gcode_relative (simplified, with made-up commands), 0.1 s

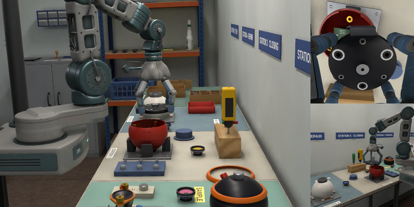R 383 259 158, 0 0 -100, 60 80 0, 118, tips 0 -68 157, 69 0 157, 0 69 157, -68 0 157. Base. Camera 508 -1192 467, -8 98 -20, 100 8 -4

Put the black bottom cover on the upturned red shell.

G91 G1 X-6.8 Y-10.0 Z-4.6 A-0.1 B-0.3 C-2.2 S103.3
